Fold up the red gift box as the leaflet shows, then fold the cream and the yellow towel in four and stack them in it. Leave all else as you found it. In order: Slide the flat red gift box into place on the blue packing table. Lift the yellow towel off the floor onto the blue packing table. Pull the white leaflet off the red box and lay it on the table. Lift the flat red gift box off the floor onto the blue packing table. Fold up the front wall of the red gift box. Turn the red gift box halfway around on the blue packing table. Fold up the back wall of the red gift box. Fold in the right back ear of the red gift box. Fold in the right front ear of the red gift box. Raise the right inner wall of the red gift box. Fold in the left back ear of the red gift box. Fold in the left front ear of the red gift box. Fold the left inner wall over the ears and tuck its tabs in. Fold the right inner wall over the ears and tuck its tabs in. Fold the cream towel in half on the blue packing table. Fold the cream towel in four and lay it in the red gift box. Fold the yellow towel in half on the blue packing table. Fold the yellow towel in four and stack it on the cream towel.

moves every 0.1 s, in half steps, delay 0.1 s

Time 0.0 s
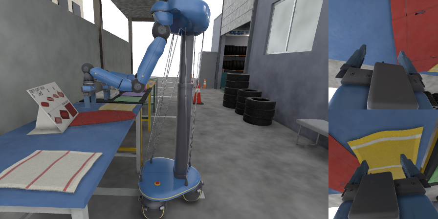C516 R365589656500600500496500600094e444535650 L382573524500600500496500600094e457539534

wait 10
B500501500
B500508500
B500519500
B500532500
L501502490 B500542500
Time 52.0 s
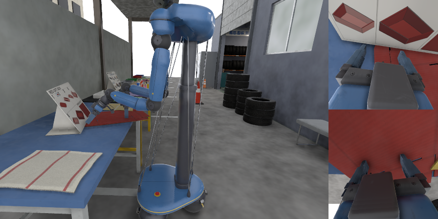C516 R425609587499600500477500597094e497564619 L374600529437577485477500597094e486564511

L494500513
R504508502 L491502520
L488504526
R504510502 L485502536
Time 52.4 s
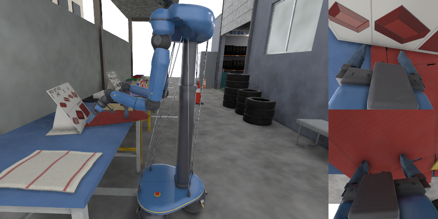C516 R425609587499600499477500597093e497564619 L372600533437576485477500597094e483564513

R504512502 L482504542
L480504546
R504514502 L481506545
L480504543
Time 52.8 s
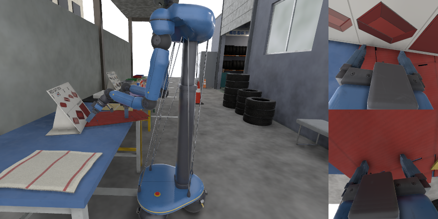C516 R425609587499600500477500597093e497564619 L368602542437576485477500597094e477562517

R504516502 L480504543
R504518502 L480506543
L478508540
R504520502 L476508534
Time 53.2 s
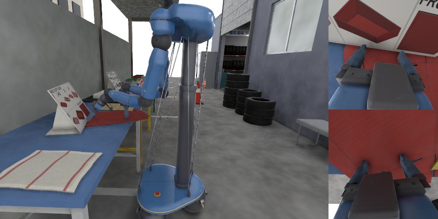C516 R425609587500600500477500597093e497564619 L364603552437576485477500597094e470560522

L479510527
L484508520
R504522502 L487506513
L493504507
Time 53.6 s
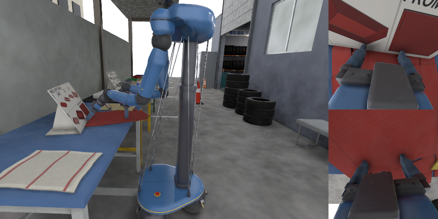C516 R425609587500600500477500597093e497564619 L360604556437576485477500597094e466558525

hold
hold
R498500501500500500500
hold
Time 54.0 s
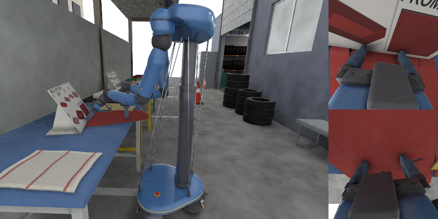C516 R425609587500600499477500597094e497564619 L360605557437576485477500597094e466558525

hold
hold
hold
hold
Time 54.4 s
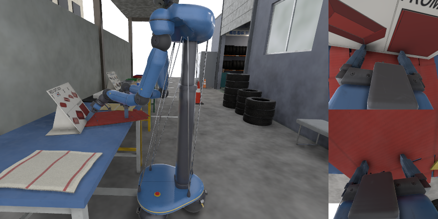C516 R425609587500600499477501597094e497564619 L360605557437577485477500597094e466558525

hold
R500502500
R500504500
hold
R500506500
R500508500
hold
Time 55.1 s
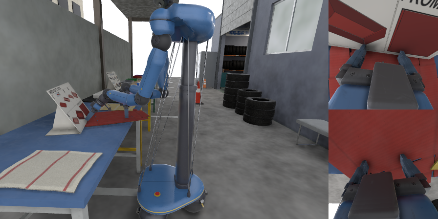C516 R425609587500600499477501597094e497564619 L360604557437576485477500597094e466558525

hold
hold
hold
hold
hold
hold
hold
R500508500
R500510500
hold
hold
R500512500
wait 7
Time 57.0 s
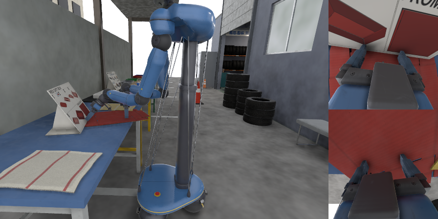C516 R425609587499600500477500597094e497564619 L360604557437576485477500597094e466558525

hold
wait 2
R500514500
hold
R500516500
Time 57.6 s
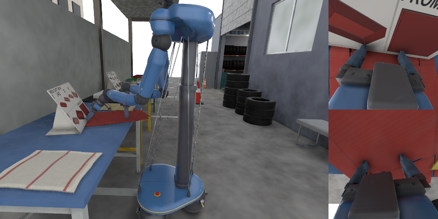C516 R425609587500600500477500597093e497564619 L360604556437576485477500597094e466558525

hold
hold
L498502501
R498500501
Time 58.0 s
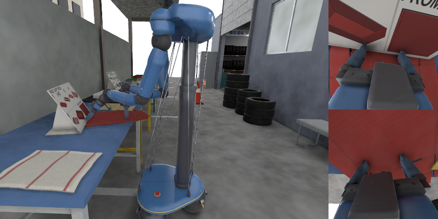C516 R425609587500600500477500597093e497564619 L360604556437576485477500597094e466558525

hold
R497504499
hold
hold
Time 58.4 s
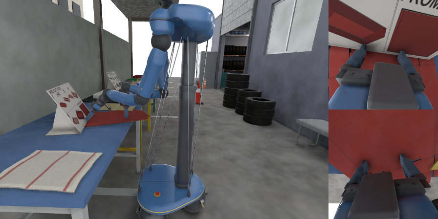C516 R425609587500600499477501597094e497564619 L360605557437576485477500597094e466558525

hold
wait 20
R499504498
R499506498
R499508498
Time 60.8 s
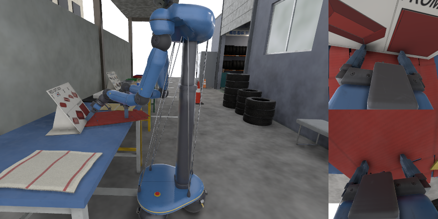C516 R425609587500600499477501597093e497564619 L360605557437576485477500597094e466558525

hold
R500510500
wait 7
L497500499
L494500499
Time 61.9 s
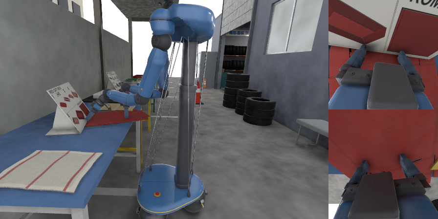C516 R425609587499600500477500597093e497564619 L360605557437576485477500597094e466558525

hold
L493502500
L493502500
L493502500
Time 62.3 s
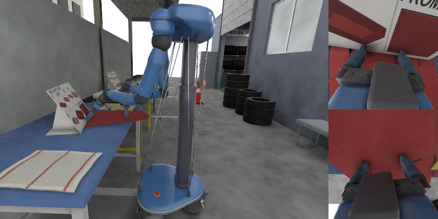C516 R425609587499600499477500597093e497564619 L360604557437576485477500597094e465558525

R500510500 L492502498
L490504499
L490504499
L490504499
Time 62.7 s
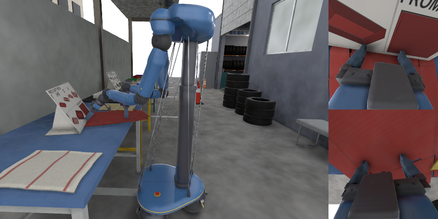C516 R425609587499600499477500597093e497564619 L359604557437576485476500597094e465558526

L489504498
L489504498
L486504497
L486504497
